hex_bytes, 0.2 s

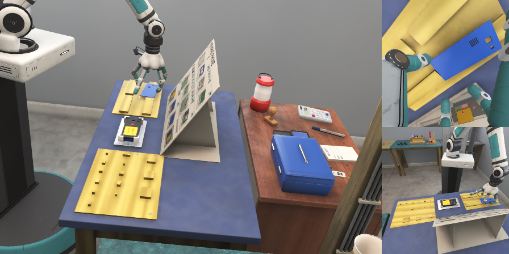R -89 728 1543, 0 100 0, 99 0 -12, 81, tips 0 -49 146, 113 -36 129, 29 40 146, -28 39 146, -112 -36 130. Base. Camera 786, 6 51 86, 99 -12 0

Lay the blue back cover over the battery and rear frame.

9247FA82180180280E7BF800800800800800800800800800800800800800800800800800800
